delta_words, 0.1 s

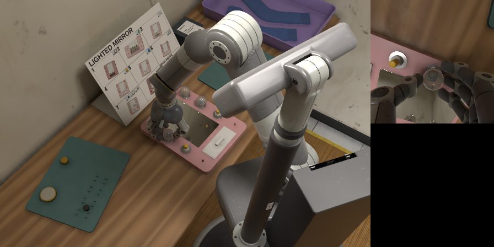R -66 1203 822, 0 100 0, -94 0 33, 36, tips 0 -29 176, 30 24 177, 0 30 178, -30 23 177. Base. Camera 1270, 0 81 58, 100 0 0

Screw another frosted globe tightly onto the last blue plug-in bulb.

R left 1 down 1 near 1 cw 28 close 15t500507498i500500500m500490498r500500500
